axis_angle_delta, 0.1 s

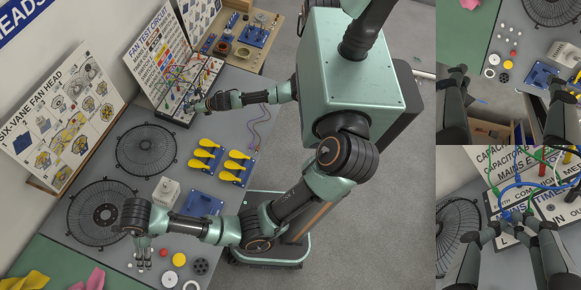R 488 -313 880, 70 -29 -65, -57 -77 -27, 0, tips 0 -9 145, 12 12 146, -12 -3 143. L 530 341 1080, 0 0 -100, 0 -100 0, 126, tips 0 75 145, 12 -74 147, -12 -74 147. Base. Camera 356 581 2070, -1 -51 -86, -100 -5 5

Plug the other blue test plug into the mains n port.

right position: -0.2 -0.1 -0.5; rotation: 0.14 0.99 -0.01 0.6; thumb: 0.0 1.0 -0.4; index: 0.0 -1.8 -0.9; middle: 0.0 -0.1 0.0
left position: 0.0 0.0 0.0
base: 0.0 0.0 0.0
